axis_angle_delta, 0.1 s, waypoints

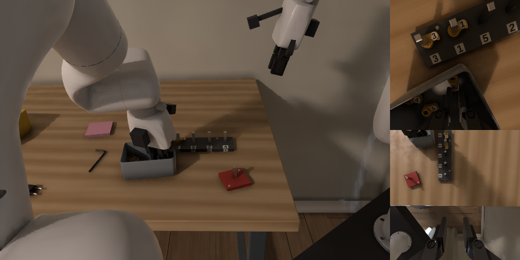R 450 -330 1019, 15 21 -97, 81 -59 0, 28. L 517 0 836, 9 -14 -99, -85 -53 0, 12. Camera -65 244 1278, 73 -45 -51, -55 -83 -5

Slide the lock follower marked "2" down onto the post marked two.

right position: 0.0 0.1 -0.1; rotation: 0.22 0.45 -0.86 0.2
left position: -0.3 0.6 0.0; rotation: -0.01 0.00 1.00 16.3; gripper: 0.7
